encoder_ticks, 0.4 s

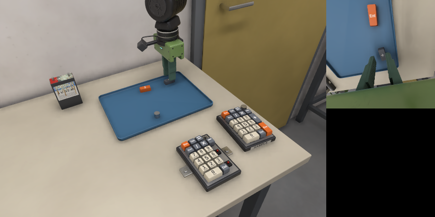R joints 14 39 100 0 41 -58, 839 -200 27, -1 1 -100, 69 -72 -1, 26. Torso joints 551. Base. Camera 655 434 452, 24 -72 -65, -96 -28 -5
2212,2492,3189,2051,2516,1384,26,551,0,0,2048

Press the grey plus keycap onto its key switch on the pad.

2214,2497,3186,2046,2510,1365,26,551,0,0,2048
